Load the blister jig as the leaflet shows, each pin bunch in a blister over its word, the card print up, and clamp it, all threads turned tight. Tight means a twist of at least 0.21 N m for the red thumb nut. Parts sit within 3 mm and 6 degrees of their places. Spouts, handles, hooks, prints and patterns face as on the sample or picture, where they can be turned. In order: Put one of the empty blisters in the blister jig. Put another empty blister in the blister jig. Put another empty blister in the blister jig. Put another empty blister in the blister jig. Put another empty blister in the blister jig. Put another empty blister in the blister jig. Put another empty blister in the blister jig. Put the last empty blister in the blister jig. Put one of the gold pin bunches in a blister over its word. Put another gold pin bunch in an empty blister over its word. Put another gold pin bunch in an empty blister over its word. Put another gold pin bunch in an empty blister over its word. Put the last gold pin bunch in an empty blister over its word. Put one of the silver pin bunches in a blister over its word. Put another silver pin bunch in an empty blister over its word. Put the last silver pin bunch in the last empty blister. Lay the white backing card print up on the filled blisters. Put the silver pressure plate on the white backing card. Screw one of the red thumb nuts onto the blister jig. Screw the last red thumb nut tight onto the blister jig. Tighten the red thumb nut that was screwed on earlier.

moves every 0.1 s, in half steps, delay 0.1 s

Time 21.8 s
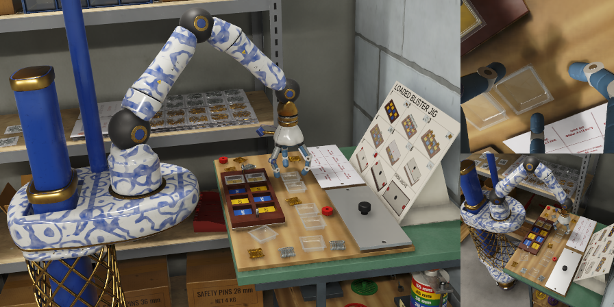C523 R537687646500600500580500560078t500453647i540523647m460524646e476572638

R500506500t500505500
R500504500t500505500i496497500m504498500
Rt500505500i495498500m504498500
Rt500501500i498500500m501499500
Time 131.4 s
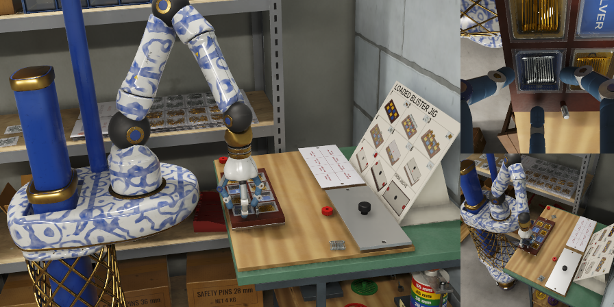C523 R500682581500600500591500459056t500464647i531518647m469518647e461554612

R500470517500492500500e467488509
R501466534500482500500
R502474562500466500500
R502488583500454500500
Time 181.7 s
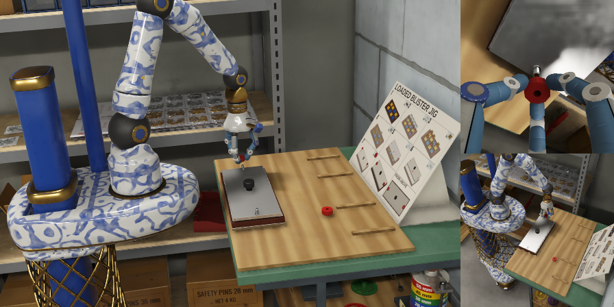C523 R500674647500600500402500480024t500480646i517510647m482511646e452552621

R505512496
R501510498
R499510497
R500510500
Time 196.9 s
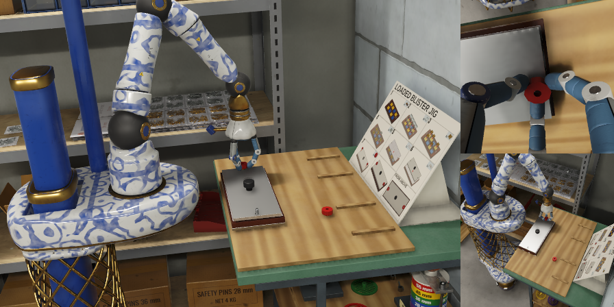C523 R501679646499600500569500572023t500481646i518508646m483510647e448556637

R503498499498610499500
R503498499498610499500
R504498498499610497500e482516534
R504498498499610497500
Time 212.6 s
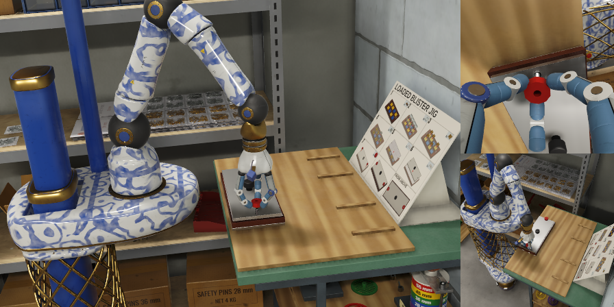C523 R510676574500600500421500561025t500481646i518510647m482510646e460553597

R500510500
R500508500
R500506500e500502490
hold
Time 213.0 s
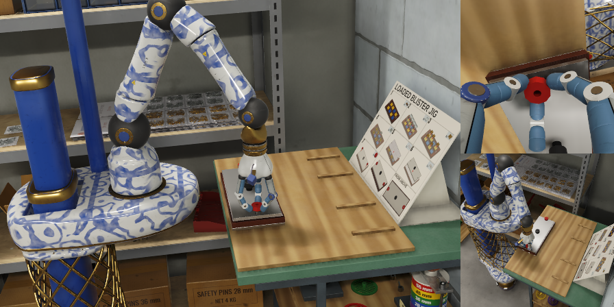C523 R510678574500600500421500561025t500481646i518510647m482510646e462554596

hold
hold
R500502500t500509496i488493494m510494495
Rt500514493i482489489m517490491
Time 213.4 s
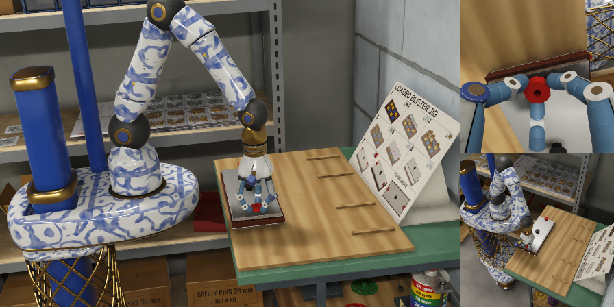C523 R510678574500600500421500561024t500481646i518510646m482510646e461554595

R500504500t500515493i481489489e500500490
R500504500500506500500e500500490
R500502500500544500500m517489491
R500500500500586500500
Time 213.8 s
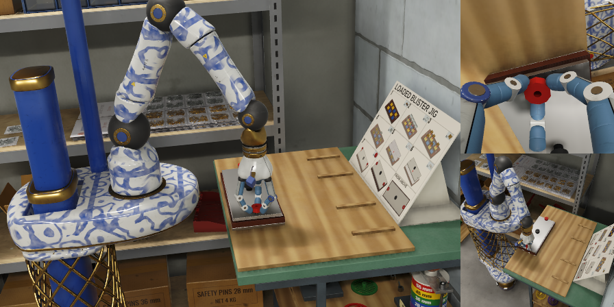C523 R510679574500600500429500570023t500482646i517510646m483511646e462554594

R500500500500606500500
R502500501500610500500
R502500501500610500500
R502500501497610501500
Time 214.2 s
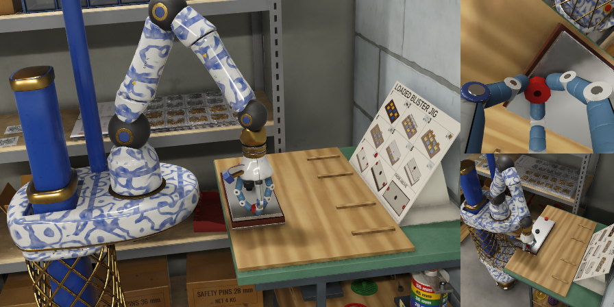C523 R510679574500600500500500600023t500482646i518509646m483510646e463554597

R502500501499610502500
R501500498500610500500
R501500498500610500500e511504527
R503500499498610499500
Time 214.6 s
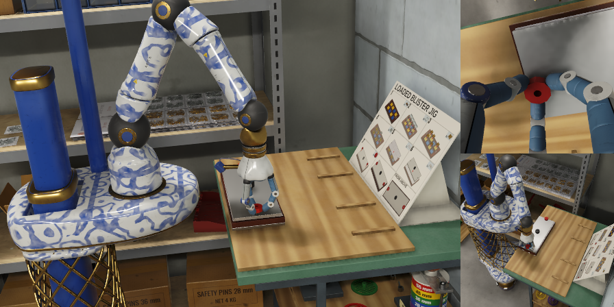C523 R510679574500600500573500569023t500482646i518509646m483511646e464555602

R503500499497608501500m515488491
R501500498500610500500
R501500498500610500500
R501500498500608500500
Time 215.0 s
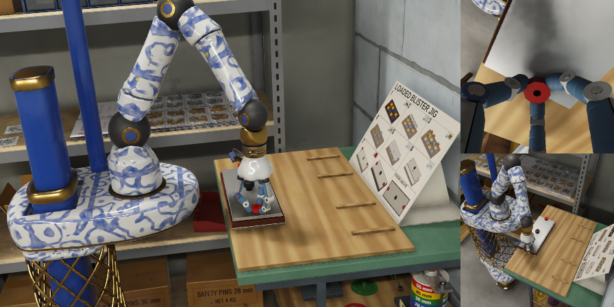C523 R510679574500600500600500496023t500481646i518509646m483510646e466556607

R501498498498610499500e514510533
R501498498498610499500
R501500498499610502500
R501498498500610500500
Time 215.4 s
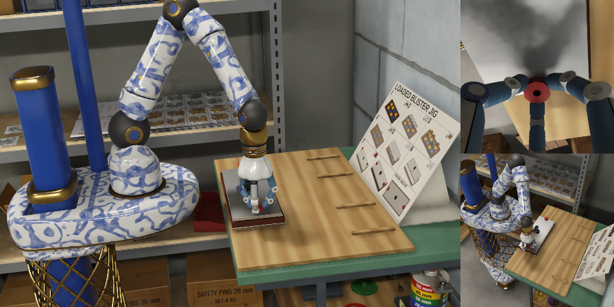C523 R510679574500600500565500424023t500481646i518509646m483510646e469558614

R500498500498608499500
R498498499498610499500e517522543
R500498500499610502500
R500498500499608502500
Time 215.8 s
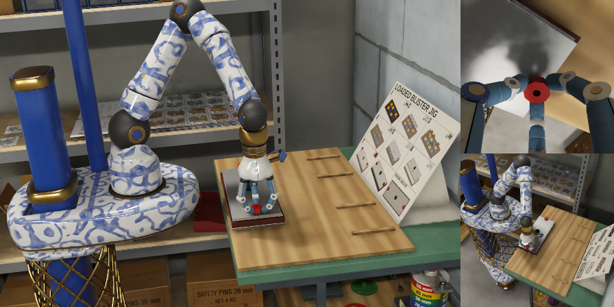C523 R510679574500600500491500400023t500481646i517509646m482510646e473563623

R498498499498608499500
R498498499498610499500
R500498500500610500500
R500498500500608500500t500512494i486493493m512491493e520538545
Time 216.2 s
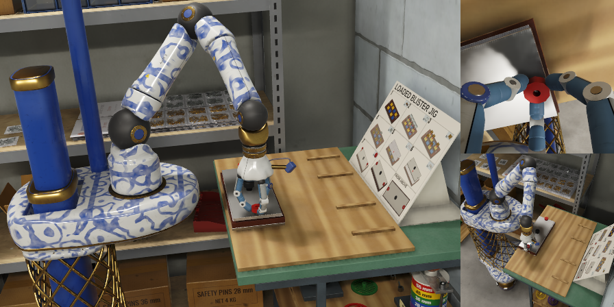C523 R510679574500600500422500438023t500481646i517509646m482510646e477568631

R500496500499608502500t500504498i495497498m504497498
R500496500499602502500t500499500i501500500m500501500
R500498500500566500500t500498500i501500500m499500500
R500498500500518500500t500498500i501501500m499500500
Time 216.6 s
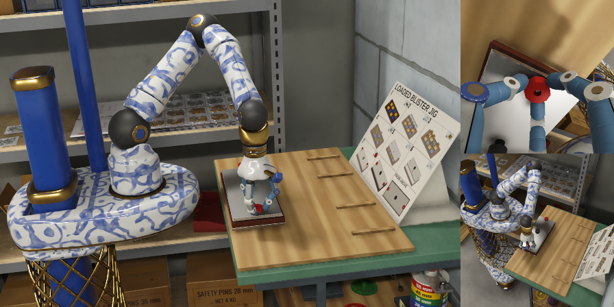C523 R510679574500600500400500500027t500479647i519510647m481512647e480575638

R500500500500460500500t500498500i501501499m498500499
R500500500500414500500t500494500i504503499m495502499
R498498499500394500500t500493500i506504500m494503500
R500498500500390500500t500495500i504503501m496502501e480466465
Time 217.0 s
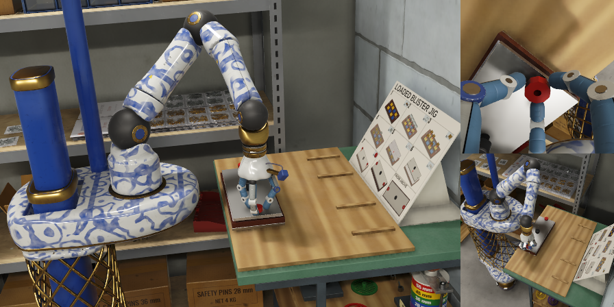C523 R510679574500600500412500452037t500474647i523513646m477513646e477570633

R500500500500390500500
R500500500500390500500
R498500499502392501500
R500500500502390501500e484476460
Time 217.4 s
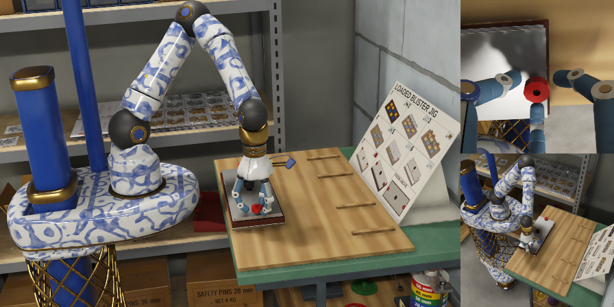C523 R510679574500600500474500403041t500472647i525514647m475514647e473563624

R500500500501390498500
R500498500501390498500
R500498500502392501500
R502500501502390501500
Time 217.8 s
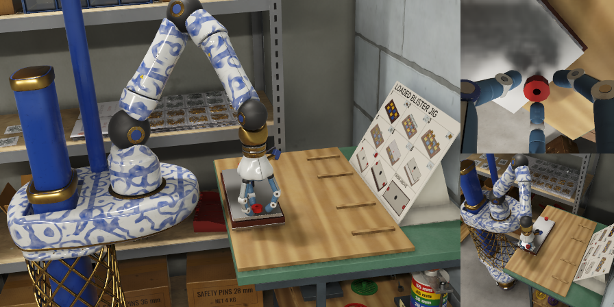C523 R510678574500600500552500414041t500472647i525514647m475514647e470559616

R500500500500390500500e489488471
R498498499500392500500
R500500500500392500500
R500500500502392501500
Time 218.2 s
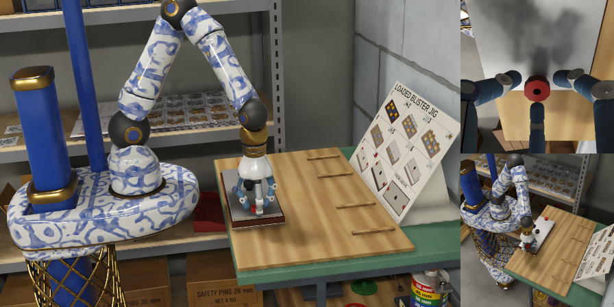C523 R510679574500600499598500478041t500472647i525514647m475514647e467556609

R500500500502390501500
R500500500502390501500
R500500500503390499500
R500498500501392498500e491496482
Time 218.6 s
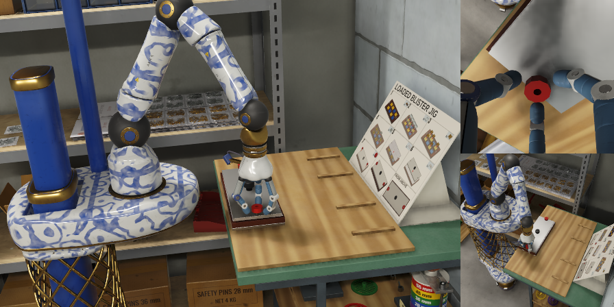C523 R510679574500600500583500555041t500472647i525514647m475514647e465555603

R500498500500390500500
R499500502500390500500
R500500500500392500500
R500500500500392500500
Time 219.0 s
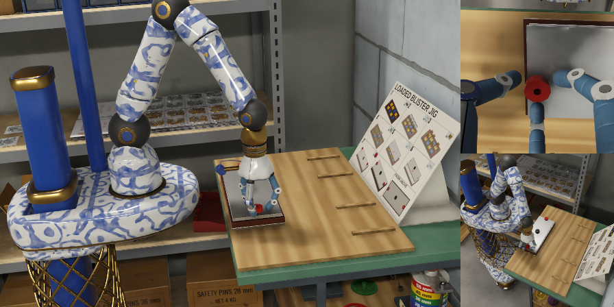C523 R510679574500600500518500598041t500472647i525514647m475514647e463554599

R500500500502390501500
R498500499502390501500t500503500i497498500m503499500
R498500499503390499500t500508500i492495500m508496500
R500500500501398498500t500512500i489494500m511494500
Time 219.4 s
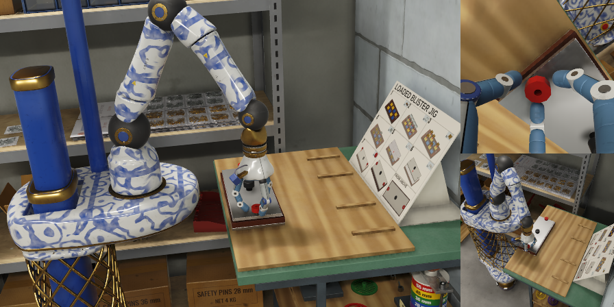C523 R510679574500600500441500581035t500475647i522513647m478513647e462554594

R500500500500436500500t500503499i496498498m504497498
R500498500500476500500t500506497i491494495m509494495
Rt500511494i485490491m516492491
Rt500514493i482488489m519491490
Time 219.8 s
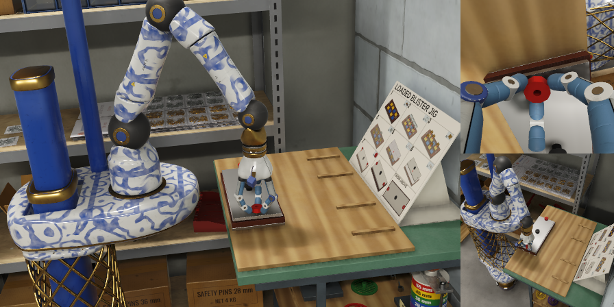C523 R510679574500600500420500560024t500480646i517511646m482510646e461554593

R500498500500508500500t500513494i483488490
R500498500500544500500t500510495i486490492m514492492e504500515
R500498500500586500500t500508497i489492494m511494495
R500498500498606499500t500509496i487492493m512492494
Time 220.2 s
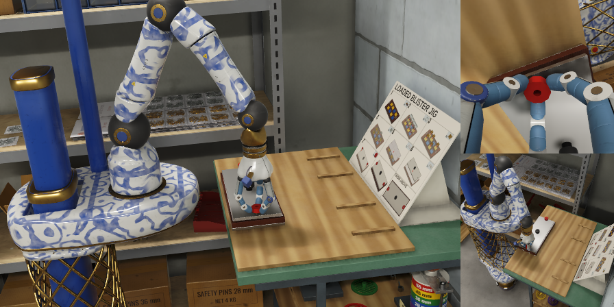C523 R510679574500600500443500582023t500481645i518510646m484510646e462554595

R501498498497610501500t500511495i485491492m513491493
R501498498499610502500t500512495i483490491m515490492
R501498498500608500500t500513494i482490490m516489491
R498498499500610500500
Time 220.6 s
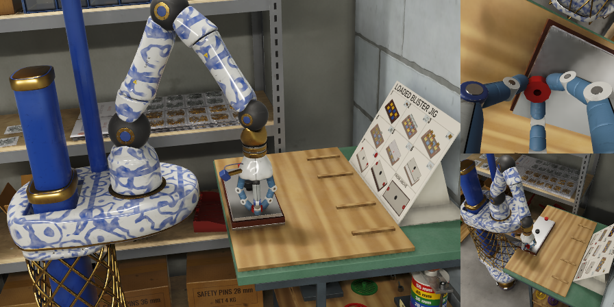C523 R510679574500600500520500598023t500481646i518510646m484510646e463554599

R498498499500610500500m515489491
R500498500499610502500e508504527
R500498500497610501500
R500498500498610499500
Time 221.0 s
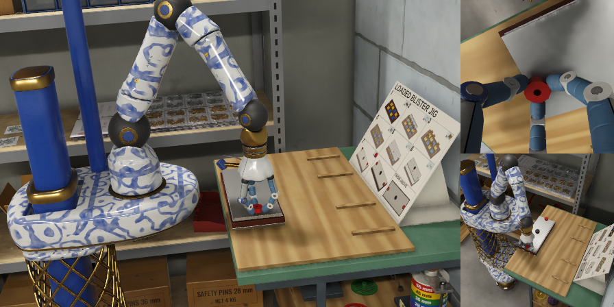C523 R510679574500600500585500553023t500481646i517510646m484510646e465555604

R500498500500610500500
R500498500500608500500
R500498500500610500500e512508532
R500498500500610500500
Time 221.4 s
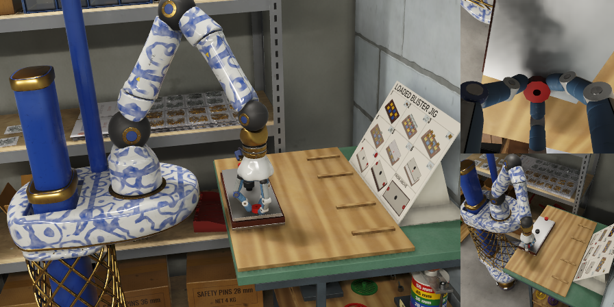C523 R510679574500600500597500475023t500481646i517510646m484510646e467556609

R500498500499608502500
R500498500497610501500
R500498500497610501500
R500498500500610500500e515518539
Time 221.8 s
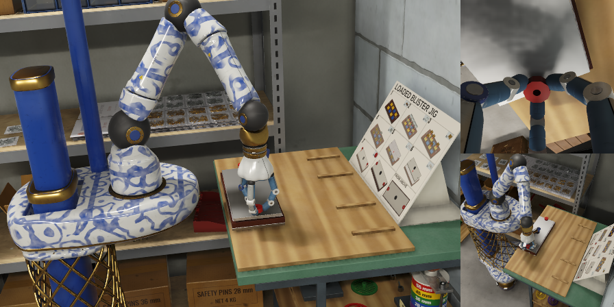C523 R510679574500600500549500413023t500481646i517510646m483510646e470559616

R500498500500608500500
R500498500498610499500
R500498500498610499500
R501498498500610500500e520528545
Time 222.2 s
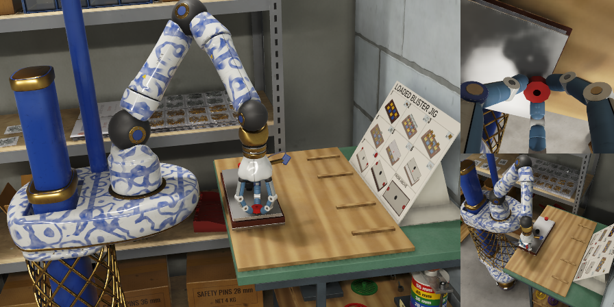C523 R510679574500600500471500404023t500481646i517510646m483510646e473564624

R501498498499608502500
R502498501499608502500
R500498500498610499500t500510496i488492494m512492494
R501498498498610499500t500503499i496497498m504497498
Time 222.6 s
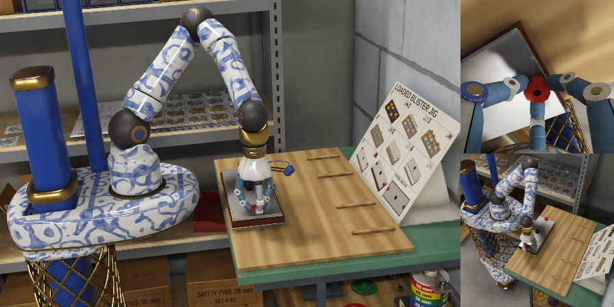C523 R510679574500600500411500454023t500481646i517510646m483510646e478571633

R501498498500604500500t500499500i501500500m499500500
R501498498500564500500t500499500
R501498498499516502500t500498500i501500500m499500500e505512511
R500500500499458502500t500497500i501501500m498499500
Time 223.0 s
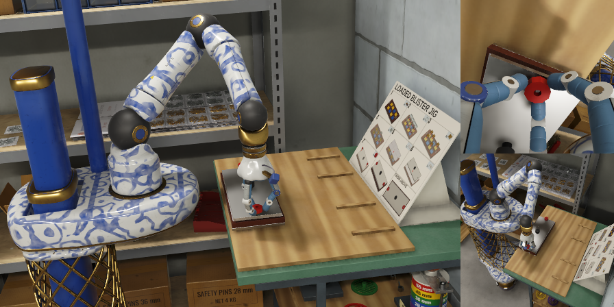C523 R510679574500600500400500500028t500479646i519511646m481513647e480575638

R500500500500414500500t500494500i505503500m495501499
R498500499503394499500i506503499m494502499
R497500501502392501500t500496500i505503500m496502500e484466463
R500500500500392500500i503501500
